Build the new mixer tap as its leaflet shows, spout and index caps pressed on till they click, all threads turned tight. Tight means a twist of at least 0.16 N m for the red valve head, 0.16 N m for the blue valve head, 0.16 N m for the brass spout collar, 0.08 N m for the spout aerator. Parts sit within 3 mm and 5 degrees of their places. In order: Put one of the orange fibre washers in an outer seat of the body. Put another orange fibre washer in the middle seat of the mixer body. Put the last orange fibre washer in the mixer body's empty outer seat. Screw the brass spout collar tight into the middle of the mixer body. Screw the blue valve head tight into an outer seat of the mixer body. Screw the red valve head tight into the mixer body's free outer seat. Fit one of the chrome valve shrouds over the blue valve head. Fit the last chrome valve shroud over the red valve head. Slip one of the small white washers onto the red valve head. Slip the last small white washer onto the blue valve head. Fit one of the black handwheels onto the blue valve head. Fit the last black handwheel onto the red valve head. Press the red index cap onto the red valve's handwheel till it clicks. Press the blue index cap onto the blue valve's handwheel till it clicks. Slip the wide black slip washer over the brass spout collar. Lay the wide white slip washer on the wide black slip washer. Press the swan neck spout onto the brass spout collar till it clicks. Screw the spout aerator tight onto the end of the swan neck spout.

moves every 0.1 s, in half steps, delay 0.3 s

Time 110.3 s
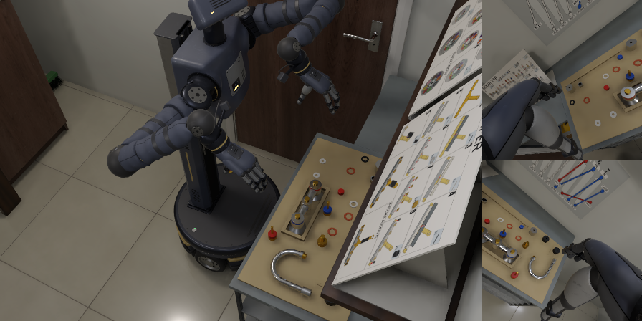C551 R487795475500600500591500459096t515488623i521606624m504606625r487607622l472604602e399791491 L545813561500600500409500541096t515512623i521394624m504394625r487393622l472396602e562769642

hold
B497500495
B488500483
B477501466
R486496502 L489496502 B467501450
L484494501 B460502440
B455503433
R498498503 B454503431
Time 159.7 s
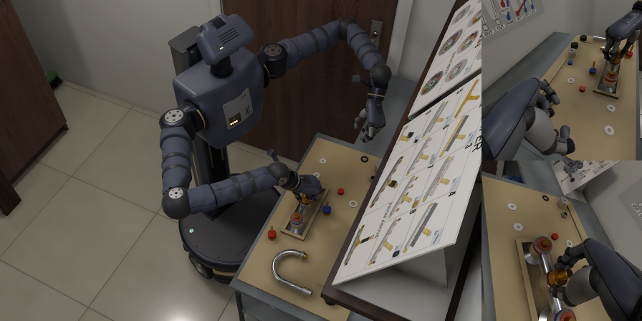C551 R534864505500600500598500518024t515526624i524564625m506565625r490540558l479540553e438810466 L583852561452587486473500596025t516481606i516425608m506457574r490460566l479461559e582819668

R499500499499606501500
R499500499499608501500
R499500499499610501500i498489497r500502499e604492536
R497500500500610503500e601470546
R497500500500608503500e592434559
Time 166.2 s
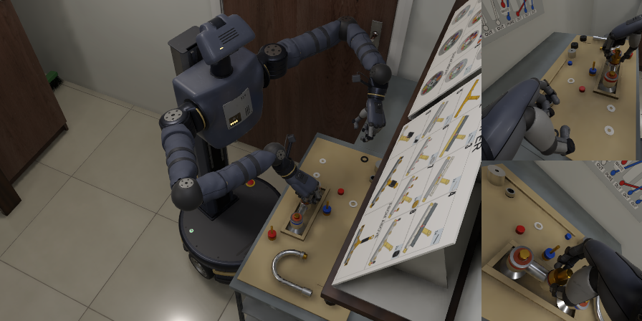C551 R534864505501600500576500434024t516526624i524565625m506566625r490542556l478542551e453802470 L583852561452587486473500596025t516481606i516425608m506457574r490460566l479461559e582819668

R496500499499608501500e583444563
R496498499499608501500e573454562
R496498499499608501500e563466558
R496500499500606500500t500516496i498491498m500493498r500501500e550462558
R497498500500574500500t500508498i499496499m500497499e532470542
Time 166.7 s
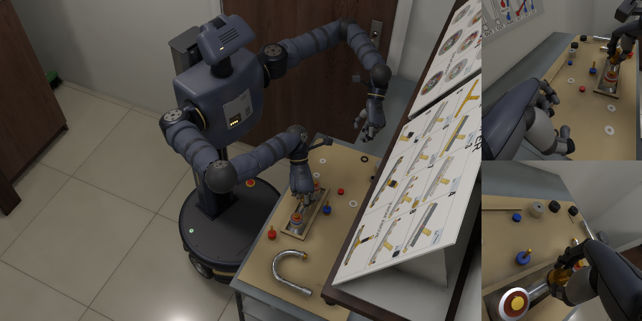C551 R534864505500600500495500400024t517526624i524564625m506565625r490542556l478542551e476794484 L583852561452587486473500596025t516481606i516425608m506457574r490460566l479461559e582819668

R497498500501532499500t500501500i500501500m500501500r500499500
Rt500499500i500502500m500502500r500499500
Rt500497500i500503500m500503500
Rt500497500i500504500m500504500
Rt499495500i500507500m500507500r500499502l500499501
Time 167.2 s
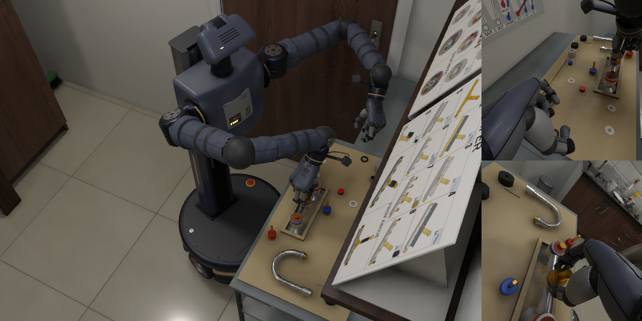C551 R534864505500600500435500424027t516524625i524565625m506566625r490542556l478542551e483789493 L583852561452587486473500596025t516481606i516425608m506457574r490460566l479461559e582819668

Ri500506500r500499506l501498505
Rt499499500r500499506l500498504
Rl501498504
Ri499501500m501500500r500500502l500499504
R500500500500498500500r500500502l501499504
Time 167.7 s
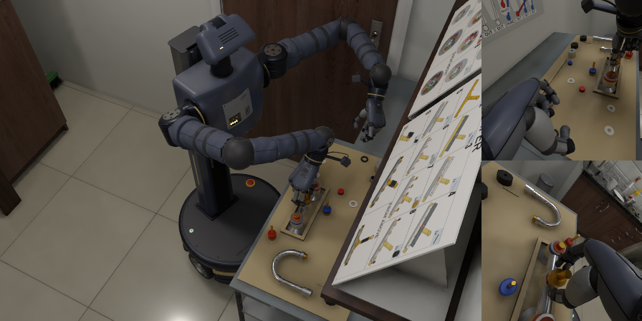C551 R534864505500600500436500423040t516518625i524573625m506573626r490541560l478540554e483789492 L583852561452587486473500596025t516481606i516425608m506457574r490460566l479461559e582819668

R500500500500478500500r500500502l500500503
R500500500500438500500r500500502
R500500500500408500500r500500502e461474481
R499498499500396500500
R499498499500394500500
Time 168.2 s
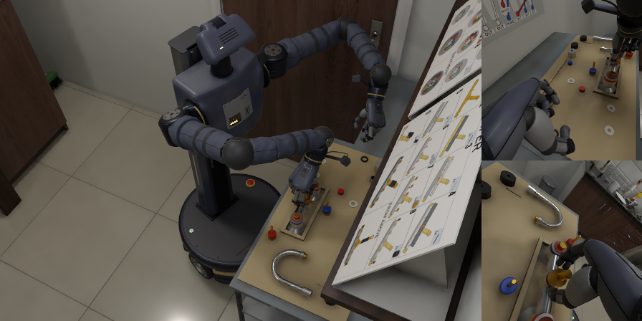C551 R534864505500600500446500416039t516519625i523574625m507574626r490541564l479539559e481788491 L583852561452587486473500596025t516481606i516425608m506457574r490460566l479461559e582819668

R500500500500394500500e425490458
R500500500500392500500
R500500503500392500500e408506453
R499500501501394499500
R500500500501396499500e413520463
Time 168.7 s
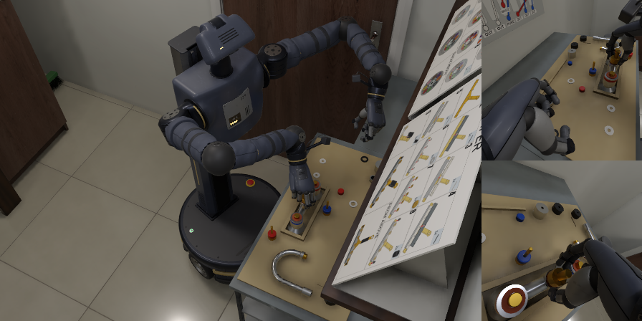C551 R534864505500600500540500408039t516519625i523574625m507574626r490541566l478539559e463784481 L583852561452587486473500596025t516481606i516425608m506457574r490460566l479461559e582819668

R499500499501404499500e431508479
R500500497500420500500
R501500499500432500500e471504493
R503500500501438499500
R503498500501438499500e483548480
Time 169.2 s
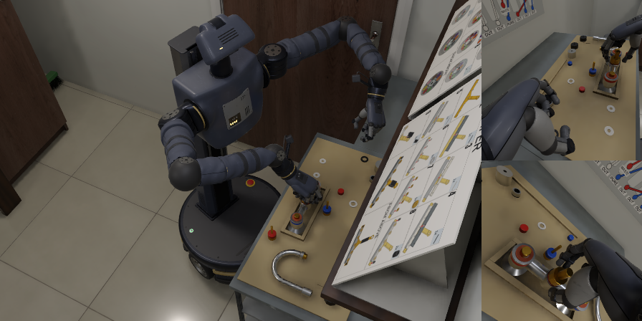C551 R534864505500600500598500480039t516519625i523574625m507574626r490541566l478539559e443787473 L583852561452587486473500596025t516481606i516425608m506457574r490460566l479461559e582819668

R501498499501438499500e485582471
R500500497500436500500e493596472
R499502499500428500500e510604480
R497502500500418500500e528598490
R500502500499408499500t499506500i500495500m500494500
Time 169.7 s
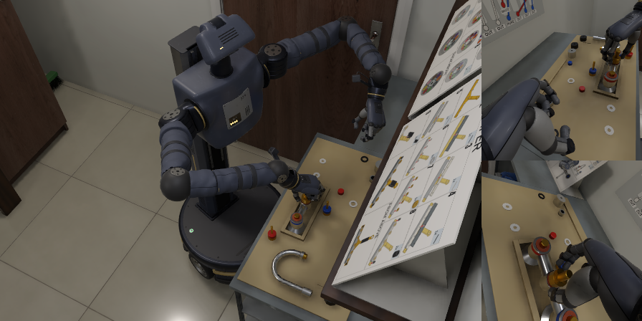C551 R534864505500600500593500538039t516519625i523574625m507574626r490541566l478539559e439802468 L583852561452587486473500596025t516481606i516425608m506457574r490460566l479461559e582819668

R500500500499398499500
R501498501500392500500t500506500i500495500m500494500
R500500503500392500500t500506500i500495500m500494500e595510528
R499500501499406499500t500501500i500495500m500499500
R500500500497444500500i500495500
